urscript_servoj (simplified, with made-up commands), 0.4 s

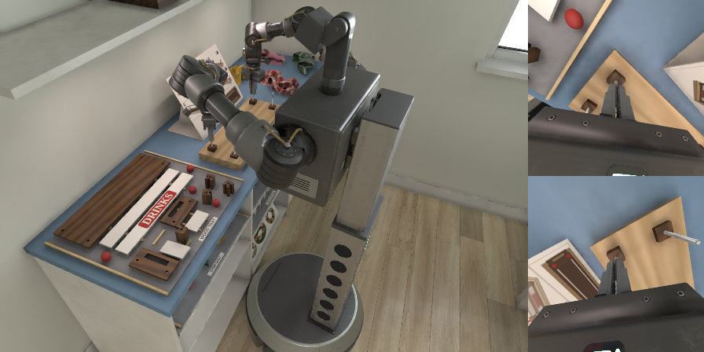R joints 106 45 -127 74 -68 18 38, 576 -474 100, 0 0 -100, -99 14 0, 5. L joints 105 -14 -121 74 -60 24 36, 528 -60 100, 0 0 -100, 58 -81 0, 4. Torso joints 728. Base. Camera -208 867 948, 35 -66 -67, -87 -49 3
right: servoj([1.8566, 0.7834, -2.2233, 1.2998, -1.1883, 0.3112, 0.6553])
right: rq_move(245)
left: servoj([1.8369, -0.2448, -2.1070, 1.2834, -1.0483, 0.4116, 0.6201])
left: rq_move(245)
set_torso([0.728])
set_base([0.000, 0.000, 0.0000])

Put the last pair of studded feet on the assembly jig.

right: servoj([1.8461, 0.7823, -2.2223, 1.2988, -1.1803, 0.3065, 0.6578])
right: rq_move(254)
left: servoj([1.8289, -0.2471, -2.1131, 1.2825, -1.0469, 0.3994, 0.6207])
left: rq_move(254)
set_base([0.000, 0.000, 0.0002])
